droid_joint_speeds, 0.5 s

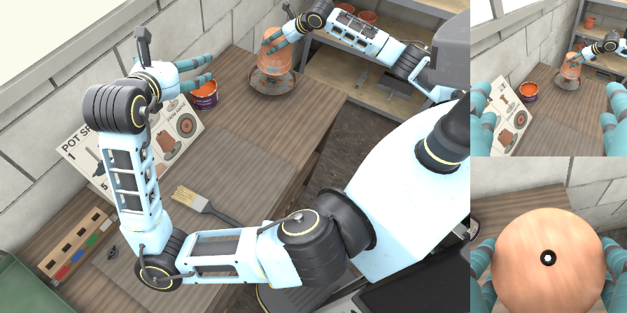R joints 59 37 -48 72 49 -62 107, 709 -273 216, 63 9 -77, 13 -99 0, 98, tips 19 -57 132, 19 57 132, -19 58 132, -19 -58 132. L joints 47 46 6 116 -91 91 -90, 490 228 516, 59 -68 -43, -72 -69 9, 112, tips 19 66 131, 19 -66 131, -19 -66 131, -19 66 131. Torso joints 801. Base. Camera 36 410 935, 43 -31 -85, -59 -81 -1

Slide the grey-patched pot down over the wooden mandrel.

[-0.03, -0.02, -0.01, -0.04, -0.02, 0.06, -0.01, 0.25, 0.000, 0.000, 0.000, 0.000, 0.000, 0.000, 0.000, 0.000, 0.000, 0.000, 0.000, 0.000, 0.00, 0.00, 0.00, 0.00, 0.00, 0.00, 0.00, 0.00, 0.000, 0.000, 0.000, 0.000, 0.000, 0.000, 0.000, 0.000, 0.000, 0.000, 0.000, 0.000, 0.000, 0.000, 0.000, 0.000]
